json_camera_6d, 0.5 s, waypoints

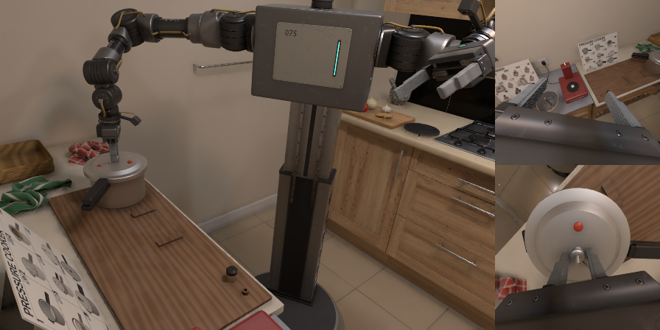R -452 -30 1273, -5 89 45, 21 45 -87, 33. L 308 -131 662, -82 57 -9, -21 -16 96, 110. Base. Camera 1584, 5 -89 -45
{"right": {"position": [-0.452, -0.030, 1.273], "rotation": [0.976, -0.055, 0.210, 0.212, 0.449, -0.868], "gripper": 0.033}, "left": {"position": [0.308, -0.131, 0.662], "rotation": [-0.538, -0.805, -0.250, -0.214, -0.157, 0.964], "gripper": 0.110}, "base": [0.000, 0.000, 0.000]}

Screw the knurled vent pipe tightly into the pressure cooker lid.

{"right": {"position": [-0.451, -0.030, 1.273], "rotation": [0.440, -0.386, 0.811, 0.897, 0.240, -0.372], "gripper": 0.033}, "left": {"position": [0.309, -0.131, 0.662], "rotation": [-0.538, -0.805, -0.250, -0.214, -0.157, 0.964], "gripper": 0.110}, "base": [0.000, 0.000, 0.000]}
